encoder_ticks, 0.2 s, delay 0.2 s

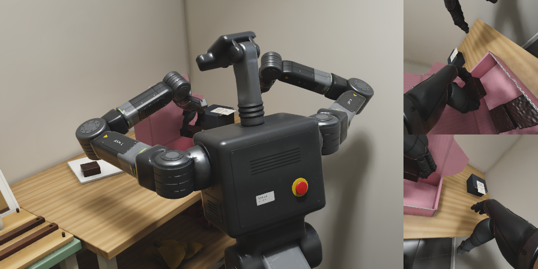R joints 101 61 -61 127 -105 98 -119, 449 -232 143, 0 0 -100, 100 0 0, 96, tips 15 -12 123, 21 106 124, 4 106 125, -13 107 122, -28 104 102. L joints 102 24 -72 106 72 -78 13, 504 -16 121, 25 14 -96, -45 89 2, 51, tips 15 -14 124, 23 -80 125, 6 -79 125, -10 -42 60, -21 -40 55. Torso joints 179. Base. Camera -907 560 701, 85 -37 -37, -42 -90 -8
3199,2737,1353,3494,853,3160,697,96,15,-12,123,21,106,124,4,106,125,-13,107,122,-28,104,102,3208,2323,1234,3253,2867,1163,2197,51,15,-14,124,23,-80,125,6,-79,125,-10,-42,60,-21,-40,55,179,0,0,2048

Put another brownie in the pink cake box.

3198,2737,1353,3495,853,3160,697,96,15,-12,123,21,106,124,4,106,125,-13,107,122,-28,104,102,3203,2311,1232,3237,2860,1176,2183,36,15,-17,124,23,-78,125,6,-77,125,-10,-42,60,-21,-40,55,179,0,0,2048
